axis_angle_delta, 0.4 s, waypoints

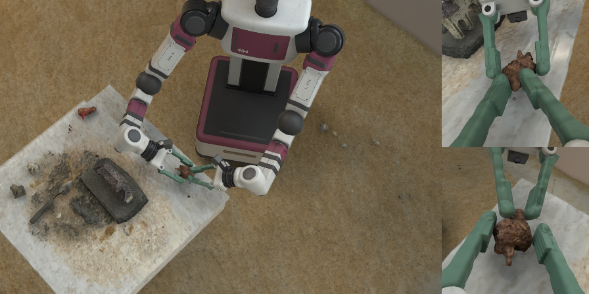R 498 -172 47, 19 85 -48, 98 -22 0, 46. L 505 -138 52, -6 -90 -44, -100 6 1, 13. Camera 1167 -10 1785, -41 -3 -91, -17 98 4

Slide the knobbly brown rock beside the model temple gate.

right position: 0.0 0.0 0.0; rotation: -0.03 0.77 -0.63 0.1; gripper: 6.8
left position: 0.0 0.1 0.0; rotation: -0.17 -0.33 -0.93 0.2; gripper: 0.0
